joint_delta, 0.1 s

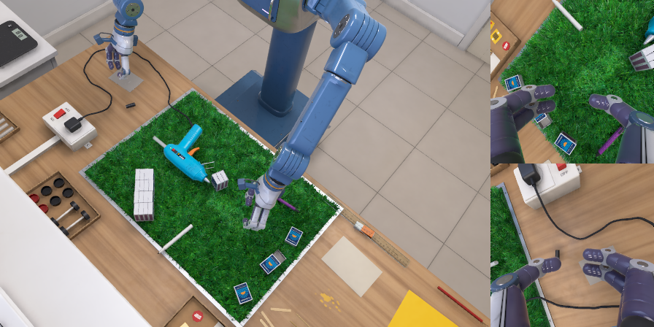R joints 140 -4 110 23 -8 91, 594 -202 91, 37 2 -93, -31 -94 -15, 29, tips 0 -24 129, 12 22 131, -12 22 130. L joints 130 32 76 -6 -32 17, 667 421 98, 36 -12 -93, -72 -66 -20, 45, tips 0 31 130, 12 -30 131, -12 -30 130. Torso joints 653. Camera 1082 637 1141, -44 -27 -86, -66 74 10

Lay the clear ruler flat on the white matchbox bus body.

R542568549602547333501t500500500i500500499m500500500 L540575518386444456501t500500500i500500500m500500500
